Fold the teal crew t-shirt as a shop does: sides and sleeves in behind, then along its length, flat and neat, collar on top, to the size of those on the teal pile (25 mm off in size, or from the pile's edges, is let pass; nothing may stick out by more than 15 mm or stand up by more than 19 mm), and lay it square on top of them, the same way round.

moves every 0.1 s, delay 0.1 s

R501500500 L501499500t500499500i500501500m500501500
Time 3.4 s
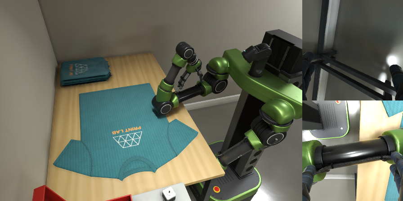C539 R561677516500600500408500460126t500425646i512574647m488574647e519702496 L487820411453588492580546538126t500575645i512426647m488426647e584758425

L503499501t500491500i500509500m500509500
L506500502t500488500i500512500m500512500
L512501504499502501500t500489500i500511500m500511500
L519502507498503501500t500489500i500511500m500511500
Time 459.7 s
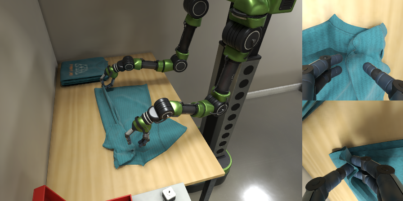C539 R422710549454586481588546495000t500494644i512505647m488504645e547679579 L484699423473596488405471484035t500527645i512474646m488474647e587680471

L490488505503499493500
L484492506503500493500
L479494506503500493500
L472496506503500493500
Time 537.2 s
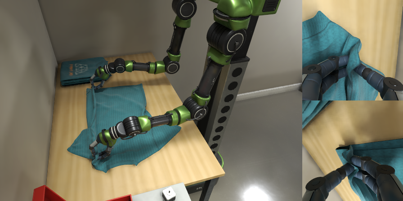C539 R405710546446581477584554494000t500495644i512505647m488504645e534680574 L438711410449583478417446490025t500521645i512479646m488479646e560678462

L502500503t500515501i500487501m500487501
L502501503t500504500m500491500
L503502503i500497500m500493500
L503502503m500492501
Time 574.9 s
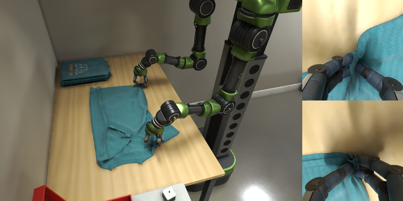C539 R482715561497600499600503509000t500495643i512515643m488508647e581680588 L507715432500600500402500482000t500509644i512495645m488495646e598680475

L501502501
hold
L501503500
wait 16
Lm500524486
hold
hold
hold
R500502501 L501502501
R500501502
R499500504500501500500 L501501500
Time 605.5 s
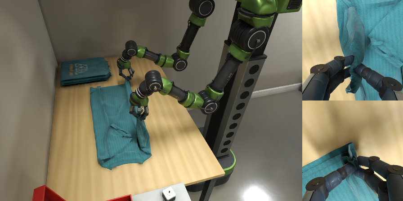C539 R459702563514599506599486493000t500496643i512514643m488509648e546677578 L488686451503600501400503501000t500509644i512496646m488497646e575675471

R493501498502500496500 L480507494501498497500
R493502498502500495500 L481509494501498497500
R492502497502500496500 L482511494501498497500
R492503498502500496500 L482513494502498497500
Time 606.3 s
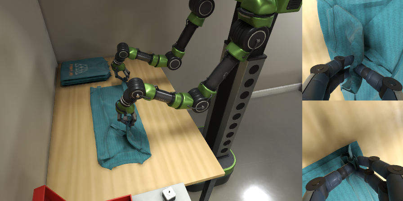C539 R453704561526596511597475492000t500496643i512515643m488509648e535672575 L473694446512599505401512497000t500509644i512496646m488497646e561668467

R492505497502500496500 L487516496501499497500
R492506497502500496500 L487517496501499498500
R492507496501500496500 L488517496501499498500
R493508497501500497500 L490516496501499498500
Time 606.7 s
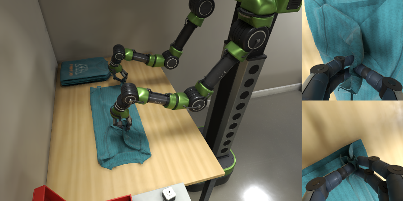C539 R450706560530594513595471492000t500496643i512515643m488509648e531670574 L469700445516599507401516496000t500509644i512496646m488497646e558666466

R494507497501500497500 L492514497
R495506498 L494511498500499499500
R497504498501500499500 L497508499
R498502499 L498505500
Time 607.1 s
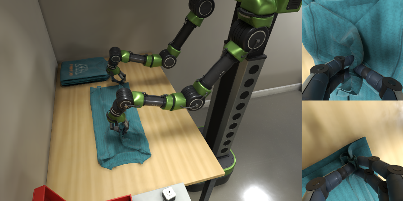C539 R448709559534593514594467491000t500496643i512515643m488509648e527668572 L465706444518598508402519495000t500509644i512496646m488497646e554663464

L500502500500500500500
hold
L501499500
hold
hold
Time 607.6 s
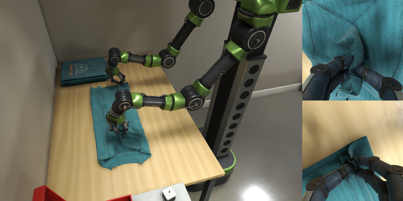C539 R447710559534593515594467491000t500496643i512515643m488509648e527667572 L465707444518598508402519495000t500509644i512496646m488497646e554663464

hold
Rt500523485i500489495m500474486 Lt500473483i500520488m500521487
Rt500502497i500501500m500494495 Lt500493495i500500497m500501497
R501500500499500501500t500477502i500516503m500518499 L501499500500500501500t500518501i500477501m500476501
R501500500499500502500t500468503i500520503m500525499 Lt500527501i500470501m500473501
R502499500498500504500t500466502i500519502m500529499 L501499500499500502500t500530502i500469501m500468500
R502498500498500505500t500483501i500510501m500516500 L501499501499500503500t500516501i500483500m500482500
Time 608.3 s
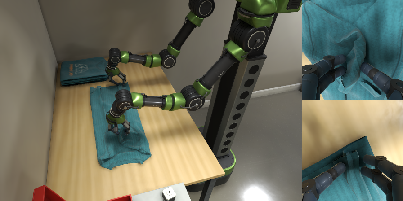C539 R447710559532594514595469491046t500468646i512532646m488530647e528668573 L464707443517598508402518495043t500532645i512470647m488472647e554663464

R502498500498500505500t500495500m500506500 L502499501499500504500t500505500i500494500m500492500
R501499500498500505500 L502500501499500504500
R501500500497500506500m500499500 L502500500498500503500
R501499500497500506500 L501499500498500503500
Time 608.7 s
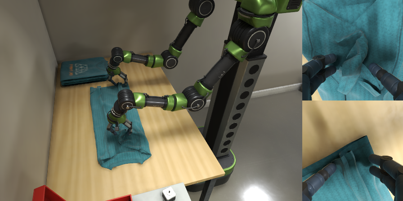C539 R447710558526596511596475492056t500463646i512536647m488536647e531670574 L465707444513599506401513494056t500537645i512464647m488464647e557665465

R501499500497500506500 L501499500498500504500
R502499500498500506500 L501499501498500504500
R502499500498500506500 L502500501499500504500
R502500500498500506500 L501499500499500503500
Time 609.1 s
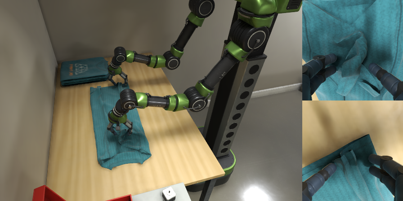C539 R447710558520598508598481493056t500463646i512536647m488536646e534672575 L465707444509600504401509494056t500537645i512464647m488464647e559666466

R501500500497500506500 L501499500499500503500
R501499500498500505500 L501499500498500503500
R501499500498500504500
R501499500499499504500 L502499501499500502500
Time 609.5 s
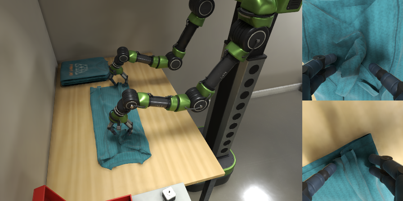C539 R447710558513599505599487493056t500463646i512536647m488536646e538673576 L465707443505600502400506494055t500537645i512464647m488464647e561668467

R501500500499500503500
R501500500499500502500 L501500500500500502500
hold
R501499500
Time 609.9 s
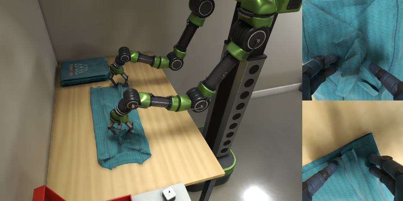C539 R447710558510599504599490493056t500463646i512536647m488536646e540674576 L465707444503600502400504494055t500537645i512464647m488464647e562668467

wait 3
R501499500500500501500 L501499501499500501500
R501499500499500502500
R501499500499500504500 L500499501498500503500
R501499500498500505500 L498499501498500504500
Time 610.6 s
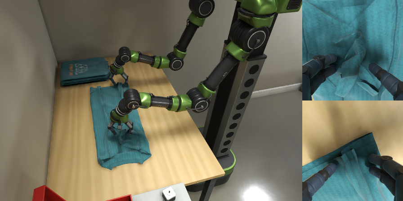C539 R447710558509600504599491494056t500463646i512536647m488536646e541674577 L465707444502600501400502494055t500537645i512464647m488464647e563669467

R500500500497500506500 L497499501498501505500
R499500500497500506500 L494499500497501506500
R497499500497500507500 L493499500497500506500
R497499500497500508500 L491499500497500507500
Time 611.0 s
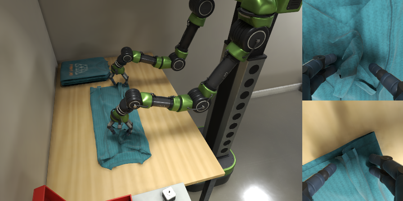C539 R447710558502600501600498494056t500463646i512536647m488536646e544676578 L463707444497600499400497495055t500537645i512464647m488464647e564670468

R496500500497500508500 L489499500497500507500
R495500500497500508500 L486499499497500506500
R492499499497500508500 L484499498497500506500
R488500498496500508500 L481499497498500506500
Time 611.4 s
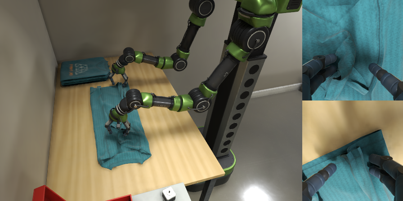C539 R445710558493600497600507494056t500463646i512536647m488536646e547677579 L459707444489599495401489495055t500537645i512464647m488464647e565670469

R484499496496500508500 L479499497498500506500
R481499496496500508500 L478499497498500505500
R479499495497500508500 L479499497498500504500
R478500495498500506500 L481500496498500503500
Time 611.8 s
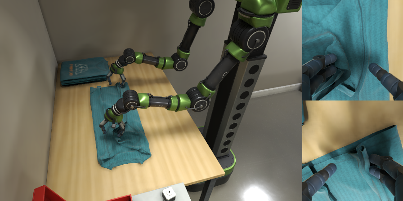C539 R438710556483598492598517493056t500463646i512536647m488536646e547677579 L450707442482598492402482495055t500537645i512464647m488464647e560668468

R479500495499500504500 L481499496499500503500
R479499495499500503500 L482500496
R481499495 L483500496499500502500
R483499496499500502500 L487501496
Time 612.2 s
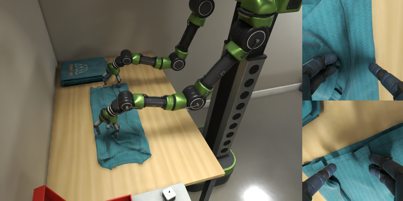C539 R431710555478597491597521493056t500463646i512536647m488536646e543675578 L444707441480598491402479496055t500537645i512464647m488464647e556665468

R487499497 L489500497
R491499498 L493500498500500501500
R495499498 L496499499
R498500499500500501500 L499499500500500501500
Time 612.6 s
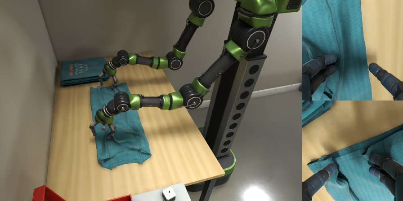C539 R425710553477597490597522493056t500463646i512536647m488536646e538674577 L439707440479597490402478496055t500537645i512464647m488464647e552662467

L500499500
hold
hold
R501497500 L501496500
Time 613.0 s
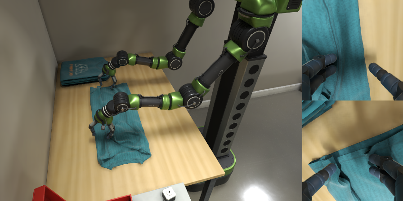C539 R425710553476597490597523493056t500463646i512536647m488536646e538674577 L438707440478597490403478496055t500537645i512464647m488464647e552662467

R501496500500500499500 L501492500500501499500
R500492500501500498500 L501485499501502498500
R500489499501500497500 L501480499501503497500
R499486499502500496500 L504477498501507496500
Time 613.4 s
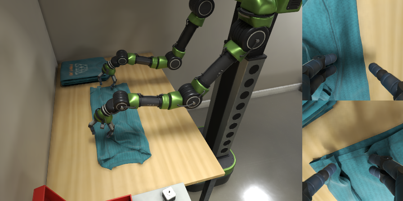C539 R424708553478597491597521493056t500463646i512536647m488536646e537673577 L439703439480598491402480497055t500537645i512464647m488464647e551661466

R498485498502500494500 L507477498500510496500
R497487497503500493500 L515478497500514495500
R496489497503500493500 L522480496500515494500
R496491496503500493500 L527482495500516494500
